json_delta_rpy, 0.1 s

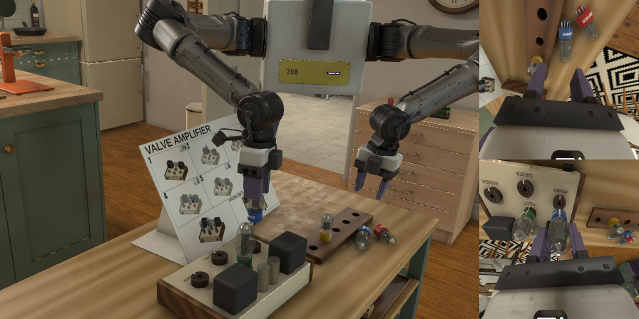R 564 -183 203, 1 0 -100, -92 39 0, 33. L 426 105 155, -6 -11 -99, 56 82 -12, 44. Base. Camera 1469 -243 602, -94 2 -34, 1 100 4

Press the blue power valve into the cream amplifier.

{"right": {"position": {"x": 0.0, "y": -0.1, "z": -5.4}, "grip": 0.00}, "left": {"position": {"x": -5.0, "y": 1.3, "z": -14.3}, "rotation": {"roll": 1.7, "pitch": -0.8, "yaw": 3.7}}}
